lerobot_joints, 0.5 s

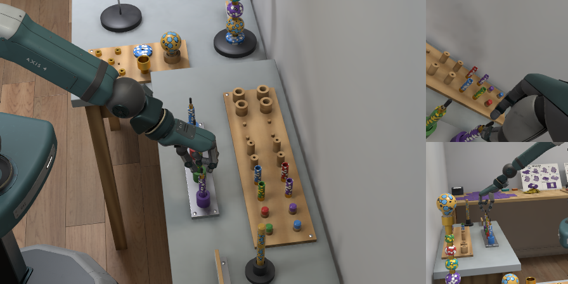R joints -7 -1 126 12 0, 532 77 117, 10 1 -99, 99 13 10, 7, tips 15 31 125, 15 62 126, 7 44 72. Torso joints 491. Base. Camera 835 -831 1210, -20 65 -73, 96 27 -2
{"j1.pos": -7.4, "j2.pos": -0.9, "j3.pos": 125.7, "j4.pos": 12.3, "j5.pos": 0.1, "grip.pos": 7, "thumb_x.pos": 14.8, "thumb_y.pos": 31.2, "thumb_z.pos": 124.5, "index_x.pos": 15.2, "index_y.pos": 62.5, "index_z.pos": 125.8, "middle_x.pos": 6.6, "middle_y.pos": 43.8, "middle_z.pos": 72.1, "t1.pos": 491.2, "forward.pos": 0.0, "left.pos": 0.0, "turn_left.pos": 0.0}

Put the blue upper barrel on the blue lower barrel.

{"j1.pos": -7.4, "j2.pos": -0.5, "j3.pos": 118.5, "j4.pos": 24.9, "j5.pos": -0.1, "grip.pos": 11, "thumb_x.pos": 14.9, "thumb_y.pos": 28.7, "thumb_z.pos": 124.5, "index_x.pos": 14.6, "index_y.pos": 64.7, "index_z.pos": 125.9, "middle_x.pos": 6.6, "middle_y.pos": 43.8, "middle_z.pos": 73.8, "t1.pos": 491.2, "forward.pos": 0.1, "left.pos": 0.0, "turn_left.pos": 0.0}
